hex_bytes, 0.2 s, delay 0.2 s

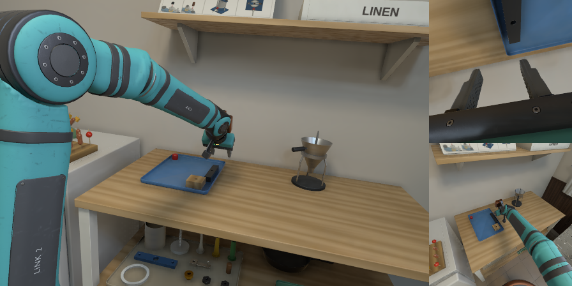R 54 324 1014, 18 70 69, -97 0 25, 56. Camera 439, 2 27 96, 100 -9 0

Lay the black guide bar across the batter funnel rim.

80A80E80A8008008007D7
